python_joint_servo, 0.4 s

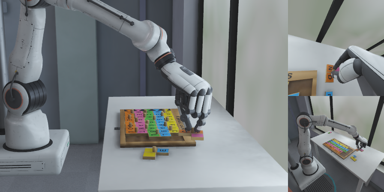R joints 26 5 109 -17 32 4, 602 -257 86, 1 -1 -100, 85 -53 1, 0, tips 21 52 176, 23 80 178, 9 64 91, -14 59 82, -31 58 74. Torso joints 304. Base. Camera 384 -1474 448, 6 97 -22, 100 -6 0
arm.servo_j([0.453, 0.096, 1.907, -0.290, 0.566, 0.063])
arm.gripper.move(0.000)
arm.move_thumb(0.021, 0.052, 0.176)
arm.move_index(0.023, 0.080, 0.178)
arm.move_middle(0.009, 0.064, 0.091)
arm.move_ring(-0.014, 0.059, 0.082)
arm.move_little(-0.031, 0.058, 0.074)
torso.move(0.304)
base.move(0.000, 0.000, 0.000)

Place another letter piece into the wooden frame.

arm.servo_j([0.545, 0.030, 1.983, 0.232, 0.619, -0.746])
arm.move_thumb(0.022, 0.059, 0.175)
arm.move_index(0.024, 0.074, 0.176)
arm.move_ring(-0.015, 0.060, 0.081)
arm.move_little(-0.030, 0.058, 0.074)
